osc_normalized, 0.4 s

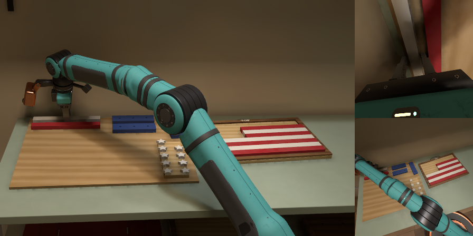R 648 852 33, 21 4 -98, -93 -30 -21, 37. Camera -910 201 823, 89 14 -43, 17 -98 5

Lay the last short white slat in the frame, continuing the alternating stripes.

[0.000, -0.002, -0.006, 0.000, 0.000, 0.000, 0.60]
